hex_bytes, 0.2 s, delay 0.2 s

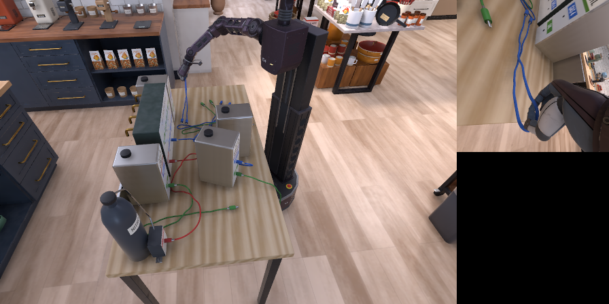R -315 888 1587, -20 93 32, -48 19 -86, 0, tips 14 30 90, 17 39 91, 6 37 55, -8 35 49, -18 34 44. Base. Camera 1830, 0 71 70, 100 0 0

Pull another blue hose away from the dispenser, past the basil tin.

7FE7AF90F82B7B07E5FE380080080080080080080080080080080080080A7F280E800800800
